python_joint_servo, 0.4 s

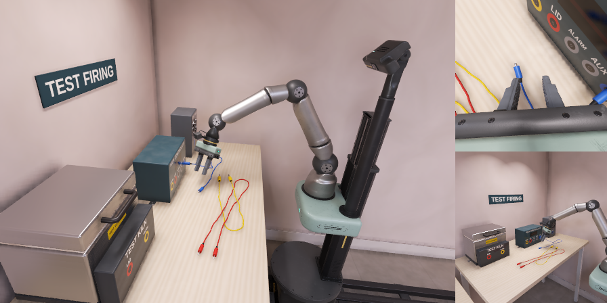R joints 5 25 17 95 18 44 -59, 612 165 81, 24 38 -89, 85 -53 0, 35. Torso joints 393. Base. Camera 424 1134 658, 7 -90 -44, -99 -10 6
arm.servo_j([0.079, 0.443, 0.305, 1.654, 0.313, 0.761, -1.030])
arm.gripper.move(0.035)
torso.move(0.393)
base.move(0.000, 0.000, 0.000)

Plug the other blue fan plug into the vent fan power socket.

arm.servo_j([0.105, 0.490, 0.375, 1.667, 0.322, 0.775, -1.201])
